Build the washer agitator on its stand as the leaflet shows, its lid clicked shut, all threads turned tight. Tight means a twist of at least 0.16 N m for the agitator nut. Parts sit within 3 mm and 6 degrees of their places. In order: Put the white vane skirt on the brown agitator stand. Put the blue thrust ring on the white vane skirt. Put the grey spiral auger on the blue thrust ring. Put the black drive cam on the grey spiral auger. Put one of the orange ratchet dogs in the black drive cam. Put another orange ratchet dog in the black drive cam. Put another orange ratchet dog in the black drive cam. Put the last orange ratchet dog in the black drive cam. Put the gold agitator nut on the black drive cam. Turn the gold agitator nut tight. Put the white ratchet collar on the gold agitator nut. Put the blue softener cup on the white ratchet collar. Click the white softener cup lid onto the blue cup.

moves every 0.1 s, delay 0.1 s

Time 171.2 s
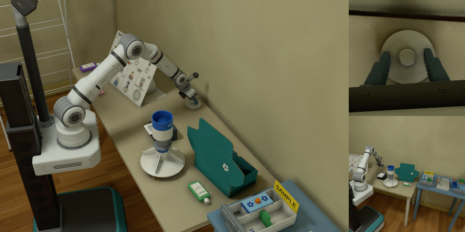C539 R535847714539588528559500419050e459729658

hold
R500499500
R499499500500500500465
hold
hold
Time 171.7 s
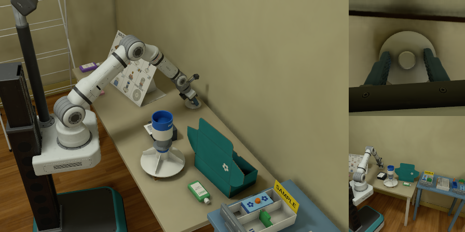C539 R535849714539588529559500419050e459730658

hold
hold
hold
hold
hold
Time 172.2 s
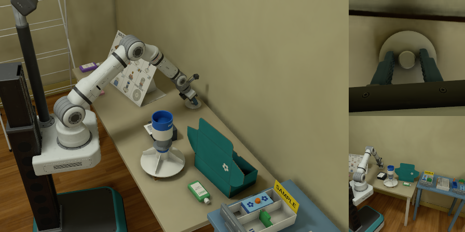C539 R535849714539588529559500419029e459730658

hold
hold
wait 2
R499485498
R498470495500501500500
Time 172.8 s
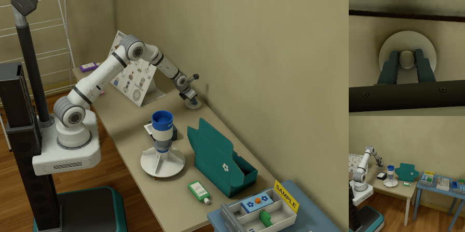C539 R535849714539588529559500419025e459729658

R500455481500503500500
R502453465500505500500
R504455450500507500500
R504459443500508500500
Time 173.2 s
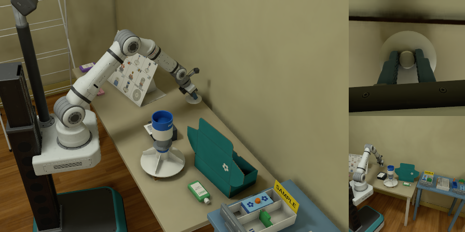C539 R535834707540588527556500417025e454719652

R503462440500509500500
R501462440499509500500
R497462440499509500500
R495461441500510500500
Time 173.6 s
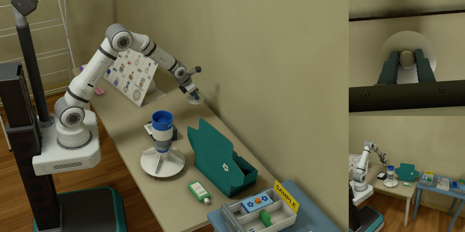C539 R536818684543587523546500411025e447706637

R493461441500510501500
R491460441499510501500
R489461442499510500500
R486460443500510500500
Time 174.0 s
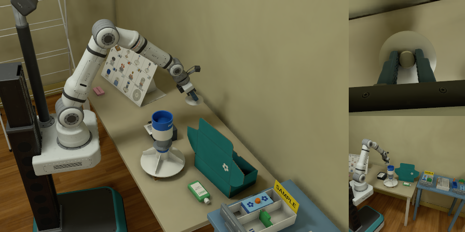C539 R534802660545588517534501406025e435695624

R484459445500510500500
R482458445499510500500
R479459447499510500500
R477459447500510500500
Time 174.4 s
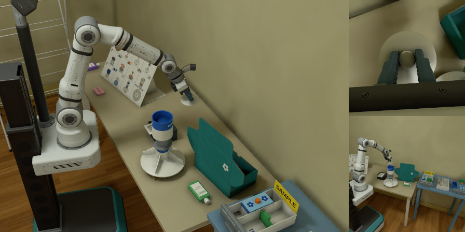C539 R527785637547587510520500402025e419688614

R473461447500511500500
R469466446499512500500
R464476446499512501500
R461486446500513501500
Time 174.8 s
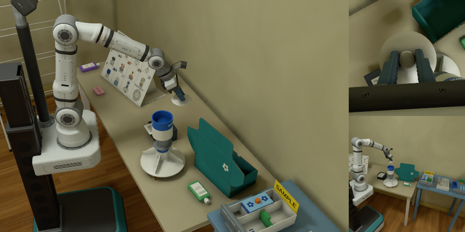C539 R515768613549587502503500400025e396683609

R461495451500513500500
R464502459499511500500
R475510474499507501500
R487516486499504501500
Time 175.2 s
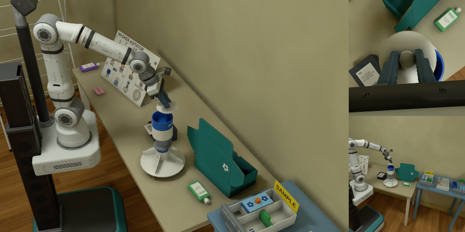C539 R501766596549587495489501401025e384684609

R496514495
R499506498500501500500
hold
hold
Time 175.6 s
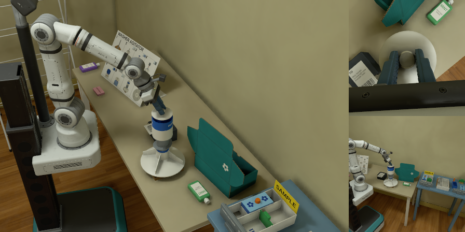C539 R497771593548588493485500401025e383684610

R500500501
R500502501
R500505500
R500506500
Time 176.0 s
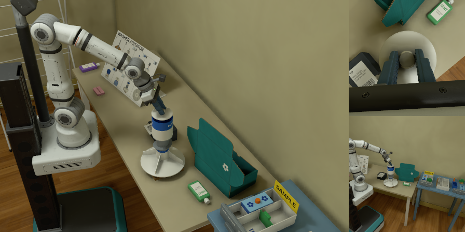C539 R497772593548588493485500401025e383684610

R500506500
R500506500
R500506500
R500505500
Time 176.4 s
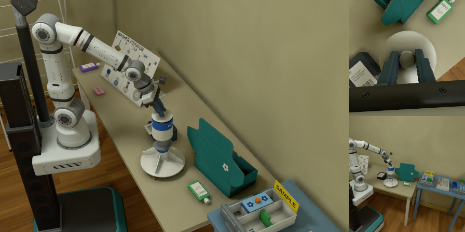C539 R497774593548588493485500401025e384684609

R500505500
R500506500
R500507500
R500510500
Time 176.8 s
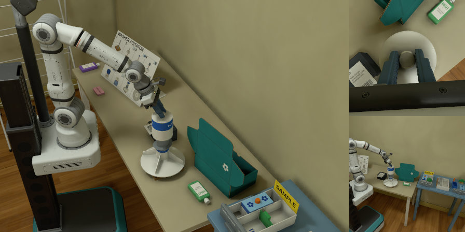C539 R497775593548587493485500401025e385683609

R500511500
hold
hold
hold
R500508500
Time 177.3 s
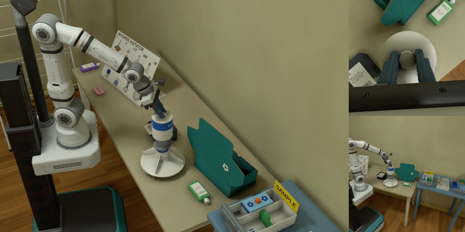C539 R497776593549587493485500401025e385683609

R500505500
R500503500
R500501500501500502519
hold
R500500500
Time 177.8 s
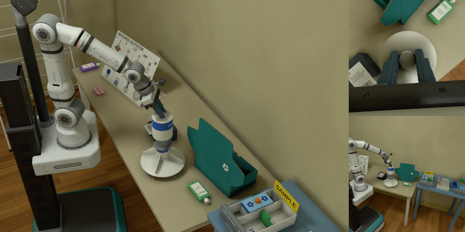C539 R497776593548587493485501401027e385684609

hold
hold
hold
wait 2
R493493501
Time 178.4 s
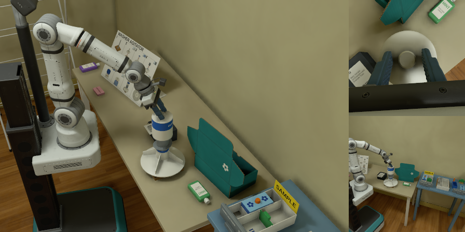C539 R497776593548588494485501401044e385683609

R487485502499500499520
R485475502
R491470501500500499540
R505470499501500500540
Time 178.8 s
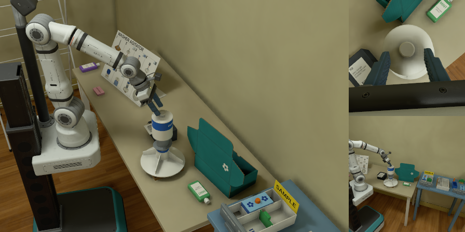C539 R493767593549587493485500401059e376684611

R515475498501500501540
R518483498500500501540
R513488498500500501533
R506492499
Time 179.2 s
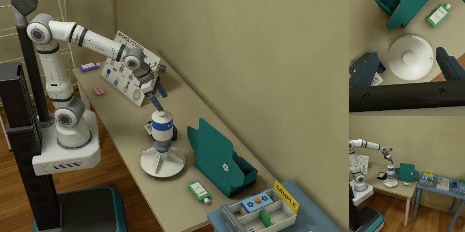C539 R498759593548588493485501401095e380684610

hold
hold
hold
R501498512500497500500
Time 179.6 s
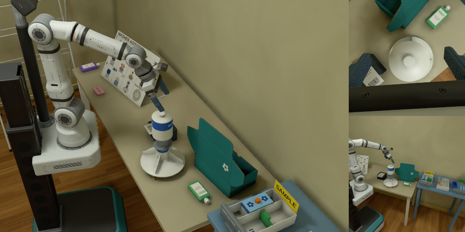C539 R499758592547588494485501401110e380684610

R503496527500493500500
R503493544500488500500
R502490554500485500500
R499489560500484500500
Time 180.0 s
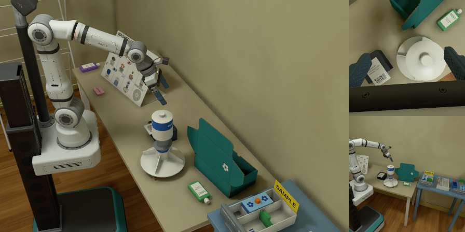C539 R500755608548588500500500400110e380684609

R496489560501484500500
R493491553501486500500
R492492544501488500500
R493494533500491500500
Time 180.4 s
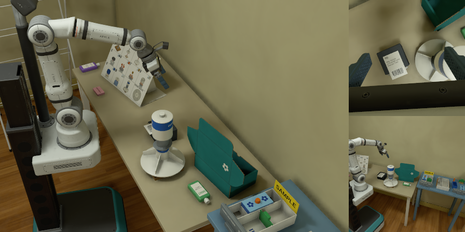C539 R498752630547588509519500402110e379684606

R495496523500493500500
R497498512
hold
hold
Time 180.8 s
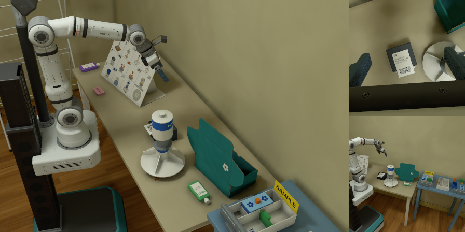C539 R496751636546588512525500403110e379684606

hold
hold
hold
hold
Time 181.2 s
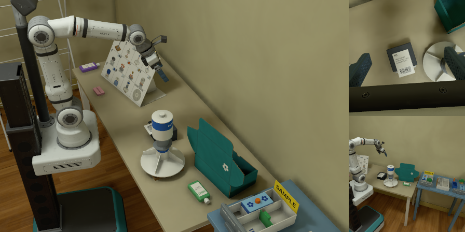C539 R496751636546588512525500403110e379684606

hold
hold
hold
hold
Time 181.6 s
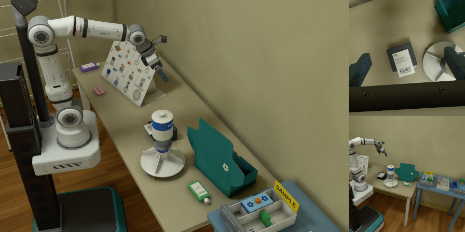C539 R496751636546588512525500403110e379684606

done
